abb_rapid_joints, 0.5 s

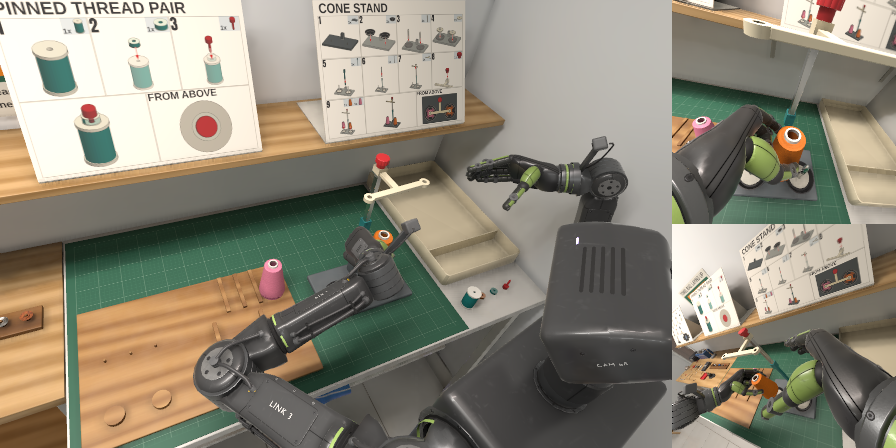R joints 26 51 37 126 98 -93 72, 358 -284 1183, 16 89 -42, 98 -18 0, 96, tips 15 -12 123, 21 106 124, 4 106 125, -13 107 122, -28 104 102. L joints 69 22 -69 125 31 -80 118, 437 -90 1018, 12 -73 -67, -99 -16 0, 29, tips 15 -15 124, 15 -73 125, 7 -45 62, -10 -43 56, -22 -42 51. Torso joints 379. Base. Camera 43 415 1681, 53 -48 -70, -56 -81 14
T_ROB_R: MoveAbsJ [25.9,50.9,37.0,126.4,97.9,-92.5,71.9], vmax, fine, tool0;
T_ROB_R: g_MoveTo 96.0;
T_ROB_R: Set_thumb [15.0,-12.0,123.1];
T_ROB_R: Set_index [21.1,105.7,124.2];
T_ROB_R: Set_middle [4.0,106.2,125.3];
T_ROB_R: Set_ring [-12.5,106.7,121.6];
T_ROB_R: Set_little [-28.1,104.4,102.2];
T_ROB_L: MoveAbsJ [68.9,22.1,-68.9,124.9,31.1,-80.1,118.3], vmax, fine, tool0;
T_ROB_L: g_MoveTo 28.9;
T_ROB_L: Set_thumb [14.5,-15.3,124.2];
T_ROB_L: Set_index [14.6,-73.3,125.3];
T_ROB_L: Set_middle [6.6,-45.1,62.4];
T_ROB_L: Set_ring [-9.9,-42.9,55.9];
T_ROB_L: Set_little [-21.8,-41.5,51.2];
Set_torso [378.8];
Set_base [0.0,0.0,0.0];

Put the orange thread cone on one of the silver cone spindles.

T_ROB_R: MoveAbsJ [26.1,51.0,36.8,126.5,97.9,-92.5,72.1], vmax, fine, tool0;
T_ROB_R: Set_thumb [14.9,-11.9,123.1];
T_ROB_R: Set_index [21.1,105.6,124.3];
T_ROB_R: Set_middle [3.9,106.2,125.3];
T_ROB_R: Set_ring [-12.6,106.7,121.6];
T_ROB_R: Set_little [-28.2,104.3,102.2];
T_ROB_L: MoveAbsJ [69.0,12.9,-72.5,111.5,32.8,-67.7,109.9], vmax, fine, tool0;
T_ROB_L: g_MoveTo 13.6;
T_ROB_L: Set_thumb [16.1,-36.2,120.4];
T_ROB_L: Set_index [17.4,-52.3,120.3];
T_ROB_L: Set_middle [6.7,-45.2,62.3];
T_ROB_L: Set_ring [-10.0,-42.3,56.1];
T_ROB_L: Set_little [-21.4,-41.5,51.2];
Set_base [-0.1,0.2,0.0];
